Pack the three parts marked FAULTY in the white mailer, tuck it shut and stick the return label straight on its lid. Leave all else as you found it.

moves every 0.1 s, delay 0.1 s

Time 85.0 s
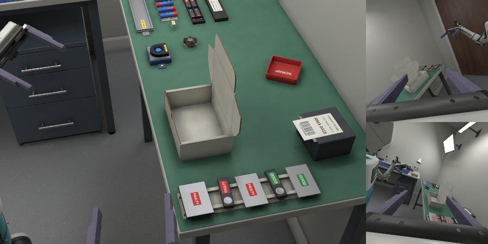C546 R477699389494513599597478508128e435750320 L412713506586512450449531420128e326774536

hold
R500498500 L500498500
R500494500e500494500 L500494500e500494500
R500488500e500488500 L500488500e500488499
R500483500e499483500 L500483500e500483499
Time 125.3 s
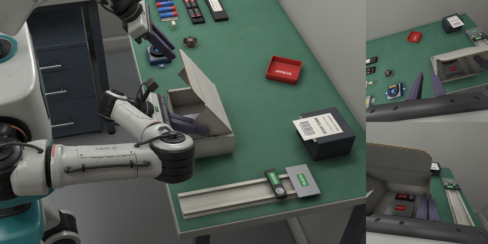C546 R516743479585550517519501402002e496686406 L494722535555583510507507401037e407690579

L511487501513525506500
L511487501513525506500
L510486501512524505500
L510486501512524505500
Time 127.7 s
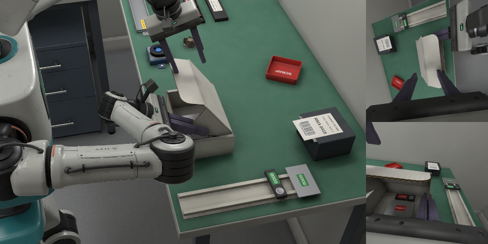C546 R516743479585550518519502402002e496686406 L505714509527596506406528479065e439672559

L503523500498500507500
L505522501498500507489
L507519502498500507500
L508517502499500505500
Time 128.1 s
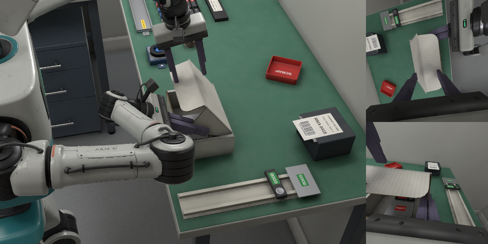C546 R516743479585550517519502402002e496686406 L506723509516599503404516479066e442676556

L506514501500500503500
R499500501501500500512 L503510501500500501490
L501507501
hold
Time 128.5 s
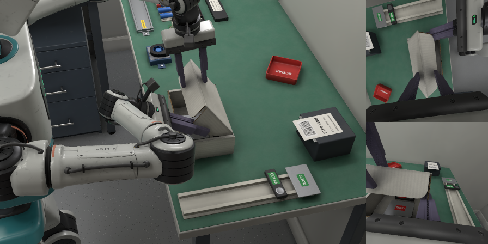C546 R516743479585550517518502402002e496686406 L508728509510599502403510479046e444677554

R499499501
hold
hold
R499500500
R493499499e500494504
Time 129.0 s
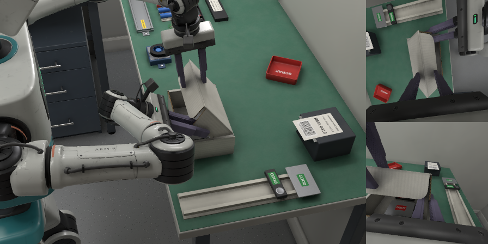C546 R516743479585550517519502402014e496686406 L508728509510599503403511479046e444678554

R486498497500499500500e499485510
R477497494499499500500e498481515
R473497492499499500500e497481517
R483498494e498487511
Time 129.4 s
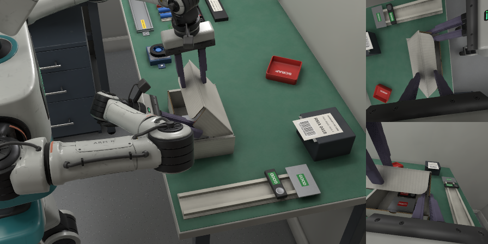C546 R510742478585550518520502402014e495681410 L508728509510599503403511479046e444678554

hold
R500501500
hold
hold
hold
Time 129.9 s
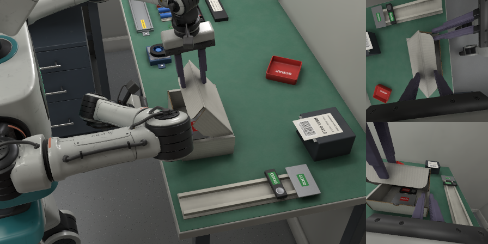C546 R505741476585550518520501402014e495677413 L508728509510599503403510479046e444678554

R502499493499500504500e501488493 L499505501500499497500
R505498485498500508500e503477482 L497508500501499493500
R508495477497500512500e505476464 L493511499503500489500
R510493473495499514526e505477451 L491513499504500486500
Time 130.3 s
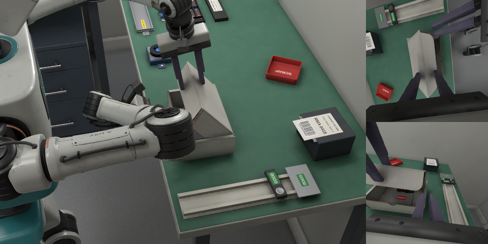C546 R507741472580557517520501402014e495672409 L507730509518598504404518479046e442679556

R512490474494494512500e500477448 L490515499503500485500
R512488478493489509500 L492515499503500485500
R513487481492487506500 L493514499503500486497
R514487482492486505500 L494514499503500487496
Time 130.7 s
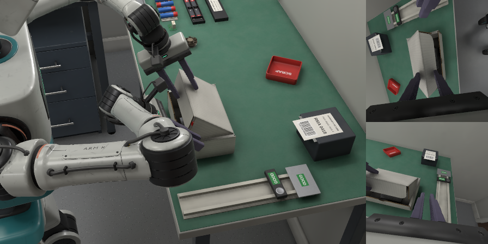C546 R512736461568571519531495405028e496662387 L503736508541591509411542481046e435683564

R514487483492485505500 L496512500502500489508
R513488485492485504500 L497511500502500491500
R512491490491485502500 L497511500502500492500
R508495496493488500500e493492489 L499508501501500494500
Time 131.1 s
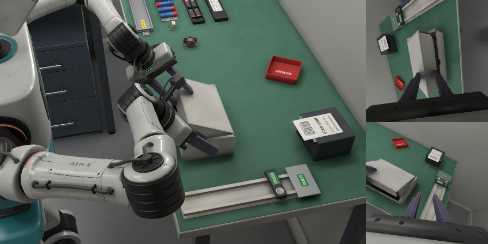C546 R517730454558578524552487416040e490657368 L501740508556582512420557483045e430688567

R504499499 L500504501
R502500500499499499500
hold
hold
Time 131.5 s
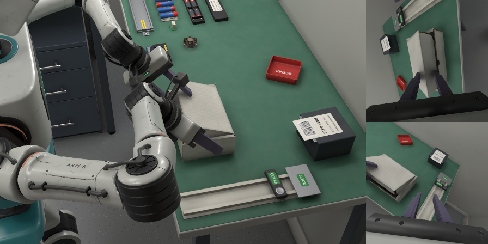C546 R519729453557579525559483421040e488654365 L500742508559580512422560483045e428690568

L500500500500500500500
hold
hold
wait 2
R501500499499498500500 L500502501499500505500
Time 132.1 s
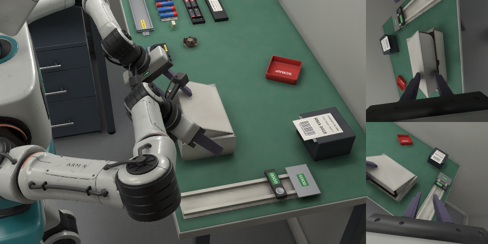C546 R519729453557579525559483421040e488654365 L500742508559580512422560483045e428690568

R502499499497496500500 L500502501499500510500
R504499500494492499500 L500502501498500512500
R506500501492487498500 L499501501497500513527
R507500502491485497500 L496501500497500512500
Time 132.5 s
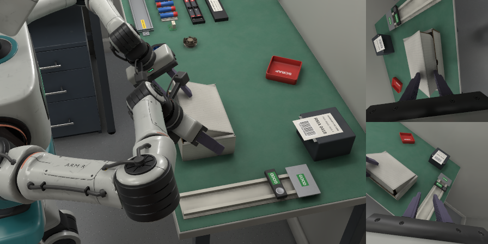C546 R520729453555579525564478426040e488654364 L500742508549587510415550483045e430688567

R508500502491485497500 L493502498498500512500
R507499502490485497500 L492502498498500511500
R507499501490485497500e498492502 L492502498497500510500
R507499501491485497500e498493502 L493508499498500509500
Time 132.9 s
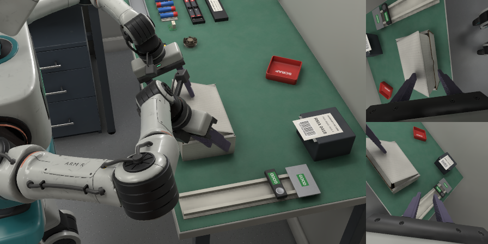C546 R523729454553581526578466447040e487652364 L497742507532594507408533481072e433686565

R507499502491485496500e499495502 L493515498499500508500
R507500502491485496500 L495517499499500506500
R506500502491485497500 L495516499499500505500
R506499501490486497500 L497514500499500504500
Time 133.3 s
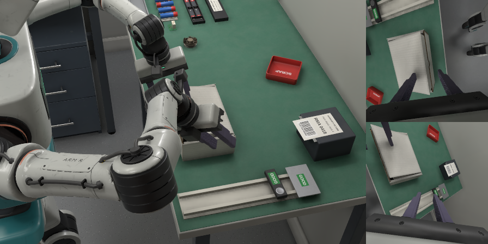C546 R526729454551582526585455472040e487650365 L495747507522597505405522480072e434688563

R507499501490486497500 L498512500499500504500
R507500502491485497500 L499508500
R508500501491485496500 L500502500
R507499501491485496500 L499494502
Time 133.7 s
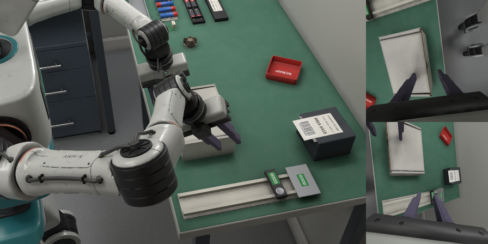C546 R529729455549583526586450499040e487648367 L494751507517598503404518480072e435690563

R507499502490485497500e499493506 L499487505500500500460
R507499501490486497500e499492506 L501479509498499500460
R506499501492487497500 L503476515496498500460
R505500501494490498500 L506479523492495500500
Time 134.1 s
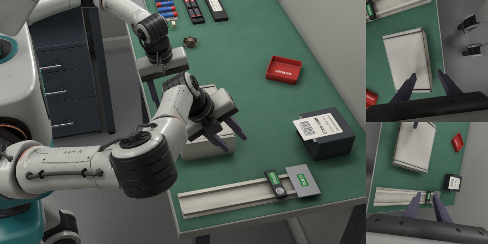C546 R532728455548584524581447526040e487646369 L494746509517599502404517479072e434687564

R503500501496494499500 L509485528489492500460
R501500501498497499500 L511488531488491500460
L511489531487492500472
L511488530487492500500
